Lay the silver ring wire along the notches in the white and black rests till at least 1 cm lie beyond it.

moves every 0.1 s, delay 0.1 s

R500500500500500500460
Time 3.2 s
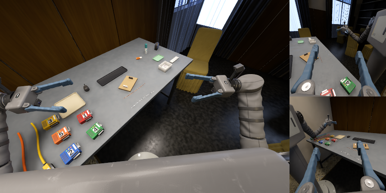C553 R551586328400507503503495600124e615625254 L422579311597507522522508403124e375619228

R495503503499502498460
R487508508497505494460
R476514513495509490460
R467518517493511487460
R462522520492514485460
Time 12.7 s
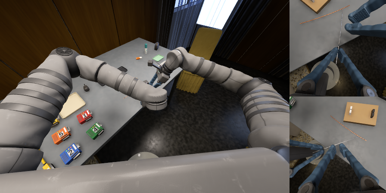C553 R505623356450587500498499600012e610577315 L504635337490587549598500520000e433551323

R559463498499513500500 L451463536503518499500e424464480
R556475498500511500500 L446472539503518500500
R547484499500508500500 L443480542503518500500
R531492499500505500500 L441489543503518500500
L440498543503518500500
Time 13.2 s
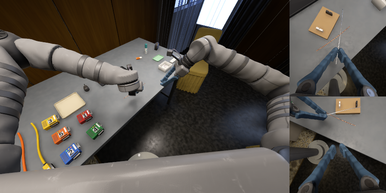C553 R528608355450586509516499599012e626569303 L483620353504585553600499494000e405536315

R505499500499501499500 L441510542503518500500
L446521539503518500500
L458530530503514500500e464523476
L472533520503510500500e479521486
L486525510
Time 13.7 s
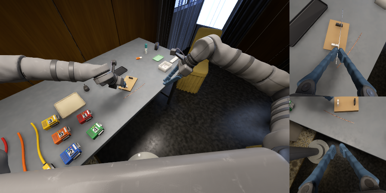C553 R530607355451587509517500598012e628567301 L462626368516583553596500471000e381543301

hold
hold
hold
hold
hold
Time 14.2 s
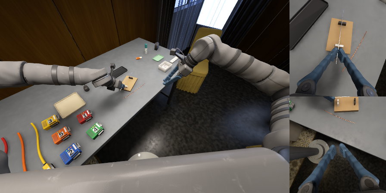C553 R530608355451587509517500598012e628567301 L460631370518582554595500468000e378546300

hold
L500500500
hold
hold
hold
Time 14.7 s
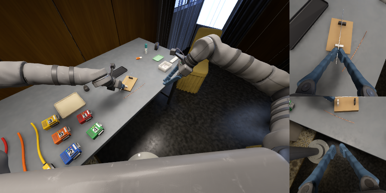C553 R530607355451587509517500598012e628567301 L460631370518582554595500468000e378546300

hold
hold
L501505498499501500500
L501510497499501501500
L501513496
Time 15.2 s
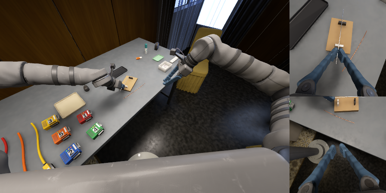C553 R530607355451587509517500598012e628567301 L460632369518582554595500468000e378546300

L501512498
L501511499499500500500
L501510500
hold
hold
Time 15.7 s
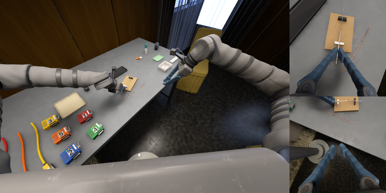C553 R530608355451587509517500598012e628567301 L460636369518583553594501467000e379549301

hold
L500500500
hold
hold
L500500500500500500522
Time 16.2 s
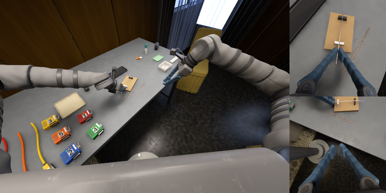C553 R530607355451587509517500598012e628567301 L460637369518583553594500467000e379550301

hold
hold
hold
hold
hold
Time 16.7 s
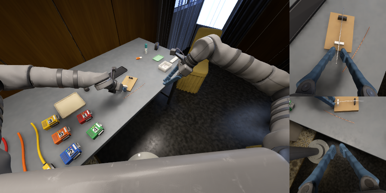C553 R530608355451587509517500598012e628567301 L460637369518583553594500467022e379550301

L500492499
L499478497
L498460493e492474491
L495445486e488465484
L493442481e486463480
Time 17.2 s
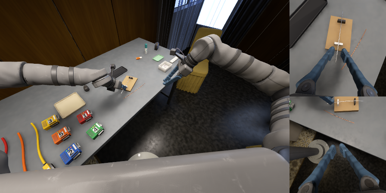C553 R530608355451587509517500598012e628567301 L460632368518583553594500467022e378547300

L493448478
L494463482
L497479488
hold
hold
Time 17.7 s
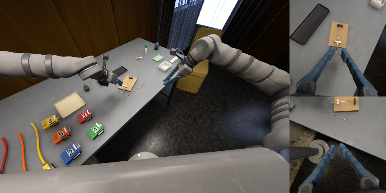C553 R530607355451587509517500598012e628567301 L458613361518583553594500467022e373535293

hold
hold
hold
hold
hold
